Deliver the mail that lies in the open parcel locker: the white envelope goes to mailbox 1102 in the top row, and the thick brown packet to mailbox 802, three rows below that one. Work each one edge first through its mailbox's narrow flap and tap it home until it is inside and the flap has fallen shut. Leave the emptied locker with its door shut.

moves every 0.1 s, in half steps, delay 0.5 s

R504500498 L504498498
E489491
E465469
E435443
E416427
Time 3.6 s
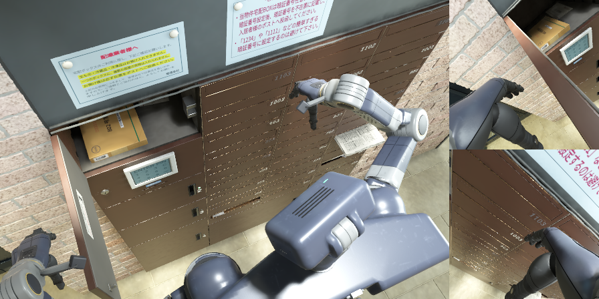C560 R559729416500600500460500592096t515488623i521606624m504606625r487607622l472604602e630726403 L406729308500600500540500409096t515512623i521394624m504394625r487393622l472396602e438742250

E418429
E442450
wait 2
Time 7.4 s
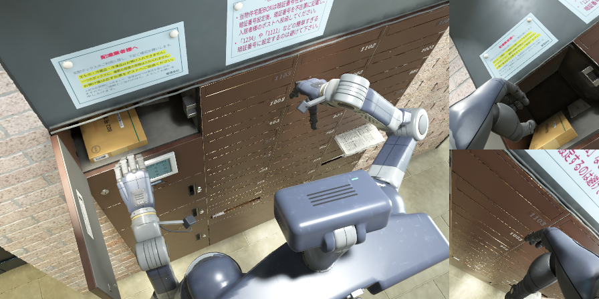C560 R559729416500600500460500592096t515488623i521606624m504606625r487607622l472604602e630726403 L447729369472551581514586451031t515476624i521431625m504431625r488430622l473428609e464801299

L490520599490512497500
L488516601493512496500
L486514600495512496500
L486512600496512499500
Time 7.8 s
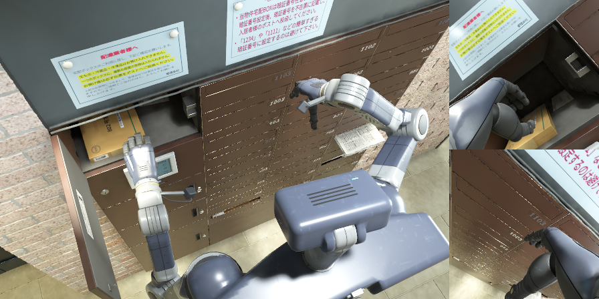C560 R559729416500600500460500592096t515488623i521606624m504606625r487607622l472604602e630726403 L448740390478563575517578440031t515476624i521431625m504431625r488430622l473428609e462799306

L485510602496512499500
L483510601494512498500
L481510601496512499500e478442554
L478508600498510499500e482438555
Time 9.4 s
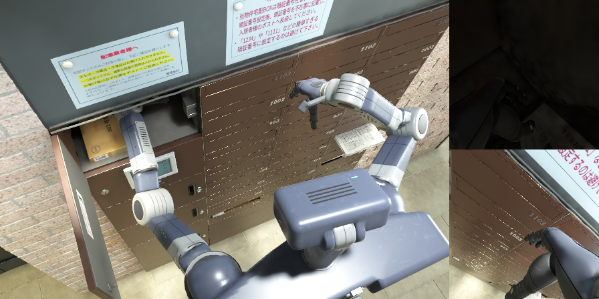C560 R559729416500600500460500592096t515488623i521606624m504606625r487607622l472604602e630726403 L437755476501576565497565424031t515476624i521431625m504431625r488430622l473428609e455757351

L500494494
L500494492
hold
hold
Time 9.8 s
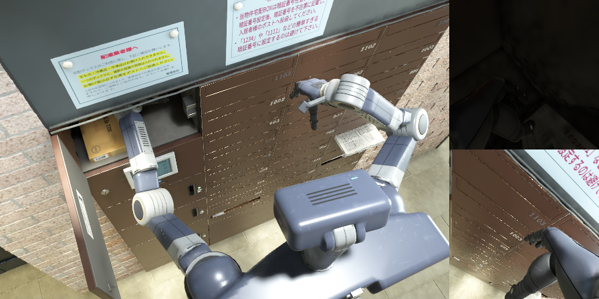C560 R559729416500600500460500592096t515488623i521606624m504606625r487607622l472604602e630726403 L437754475501576566498566424031t515476624i521431625m504431625r488430622l473428609e455757351

hold
L502512492
L505526489
L506532487
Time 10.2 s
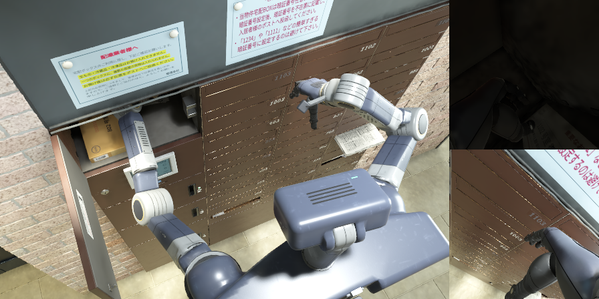C560 R559729416500600500460500592096t515488623i521606624m504606625r487607622l472604602e630726403 L436753475501576566498566424031t515476624i521431625m504431625r488430622l473428609e454757351

L509526484
L516516465
L526504445
L529500435e485546452
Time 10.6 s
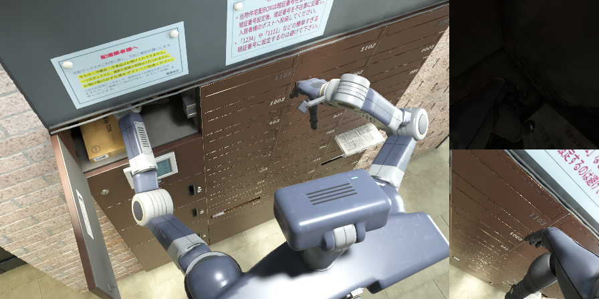C560 R559729416500600500460500592096t515488623i521606624m504606625r487607622l472604602e630726403 L437754475501575566498566425031t515476624i521431625m504431625r488430622l473428609e454758351

L529498435
L526498437
L528500437
L528500437
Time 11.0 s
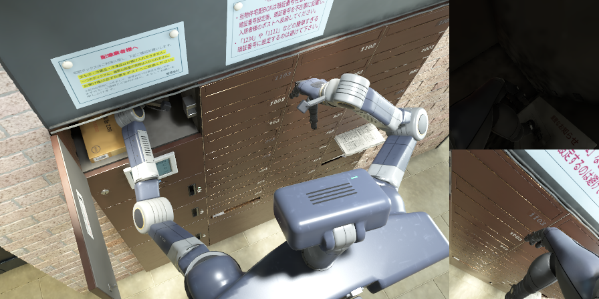C560 R559729416500600500460500592096t515488623i521606624m504606625r487607622l472604602e630726403 L439760471501575566498566425030t515475624i521431625m504431625r488430622l473428609e453765346

L528500437
L528500437
L528498437
L526498437
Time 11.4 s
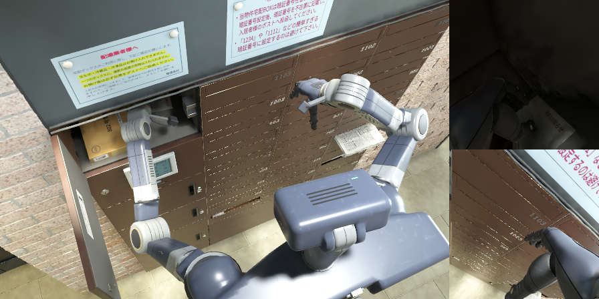C560 R559729416500600500460500592096t515488623i521606624m504606625r487607622l472604602e630726403 L444760457501575566498566425030t515475624i521431625m504431625r488430622l473428609e451776336

L526500437
L528500439e510526465
L528498439
L528498437
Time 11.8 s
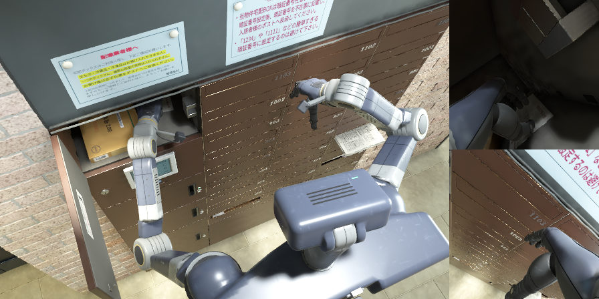C560 R559729416500600500460500592096t515488623i521606624m504606625r487607622l472604602e630726403 L451761443501575566498566425030t515475624i521431625m504431625r488430622l473428609e453785327

L525496443t500505500i500495500m500495500r500495500l500496500
L513478468504500499500t500513500i500487500m500487500r500487500l500488500
L495458496506498500500t500521500i500480500m500482500r500482500l500483500
L473448521504492499500t500518500i500483500m500483500r500484500l500486499
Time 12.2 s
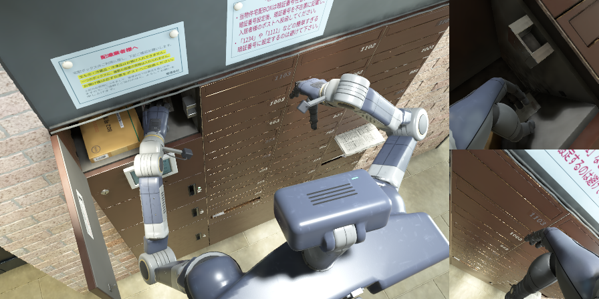C560 R559729416500600500460500592096t515488623i521606624m504606625r487607622l472604602e630726403 L457761430501575566498566425030t515476624i521431625m504431625r488430622l473428609e456792319

L452444538502484501500r500489500
L439448545500478500500l500495498
L435460544500476500500l500497499
L429476544500476500500
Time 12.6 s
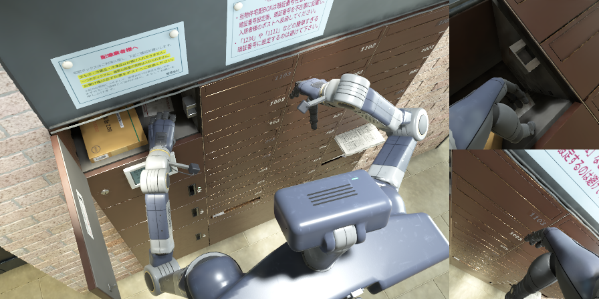C560 R559729416500600500460500592096t515488623i521606624m504606625r487607622l472604602e630726403 L461759419501574567499567426040t515480624i521426626m504425625r488425622l473423610e460796314

L421490544498476499500e485464529
L419498543498474499500e488466528
L416500545500474500500
L418500547500476500500
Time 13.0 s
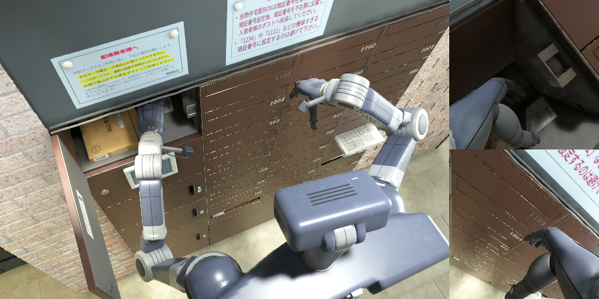C560 R559729416500600500460500592096t515488623i521606624m504606625r487607622l472604602e630726403 L452747427493573568507568427074t515498624i521409626m504409625r487408622l472409608e453787323

L418502547498476501500
L418502545498476501500
L418502545500476500500
L418502547500478500500
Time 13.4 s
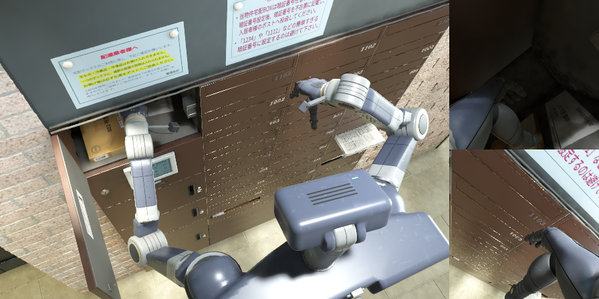C560 R559729416500600500460500592096t515488623i521606624m504606625r487607622l472604602e630726403 L434744437482575564521567428075t515499624i521409626m504409625r487408622l472406608e450779330

L420502548500480500500
L427502544500482500500
L435502539499484502500
L451502527499488502500
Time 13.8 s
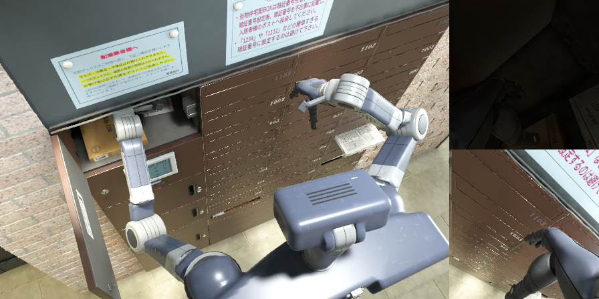C560 R559729416500600500460500592096t515488623i521606624m504606625r487607622l472604602e630726403 L417744447472576559532565432075t515499624i521409626m504409625r487408622l472406608e449770338

L476502510
L494500498502498501500
hold
hold
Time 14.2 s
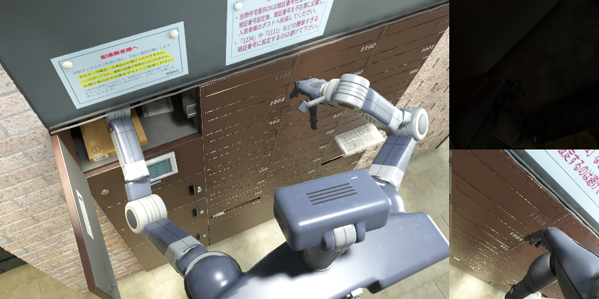C560 R559729416500600500460500592096t515488623i521606624m504606625r487607622l472604602e630726403 L397745459463577552545564438075t515499624i521409626m504409625r487408622l472406608e450756348

hold
hold
L505502497
L505502495
